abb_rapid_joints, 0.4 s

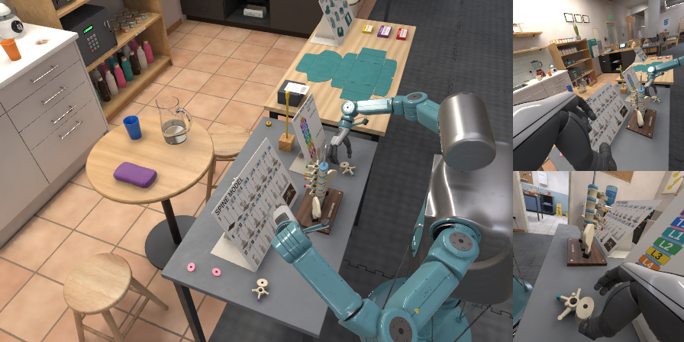R joints 73 59 -81 58 133 -73 -62, 490 -370 767, -38 27 -88, 59 81 0, 58, tips 15 10 125, 23 83 125, 6 83 125. L joints 106 72 -65 90 125 -81 -1, 488 312 1119, -21 -43 -88, -81 57 -9, 30, tips 16 -16 107, 16 -78 107, 6 -43 74. Torso joints 220. Base. Camera 308 933 1988, 30 -64 -71, -92 -39 -4
T_ROB_R: MoveAbsJ [72.9,58.6,-80.6,58.1,133.1,-73.0,-61.8], vmax, fine, tool0;
T_ROB_R: g_MoveTo 57.9;
T_ROB_R: Set_thumb [15.4,10.3,124.5];
T_ROB_R: Set_index [23.4,83.1,125.4];
T_ROB_R: Set_middle [6.2,83.4,125.2];
T_ROB_L: MoveAbsJ [106.0,71.7,-65.1,90.0,125.1,-81.2,-1.4], vmax, fine, tool0;
T_ROB_L: g_MoveTo 29.9;
T_ROB_L: Set_thumb [15.9,-15.7,107.2];
T_ROB_L: Set_index [15.9,-78.0,107.4];
T_ROB_L: Set_middle [6.4,-43.1,73.8];
Set_torso [220.3];
Set_base [0.0,0.0,0.0];

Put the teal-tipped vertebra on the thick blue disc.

T_ROB_R: MoveAbsJ [69.2,58.5,-80.1,59.7,133.3,-69.7,-63.1], vmax, fine, tool0;
T_ROB_R: g_MoveTo 36.3;
T_ROB_R: Set_thumb [15.4,21.9,124.7];
T_ROB_R: Set_index [23.4,70.5,125.4];
T_ROB_R: Set_middle [6.1,70.8,125.2];
T_ROB_L: g_MoveTo 29.7;
T_ROB_L: Set_thumb [15.2,-15.3,107.7];
T_ROB_L: Set_index [15.6,-78.0,107.4];
T_ROB_L: Set_middle [6.4,-43.2,73.4];
Set_base [0.1,-0.2,0.0];
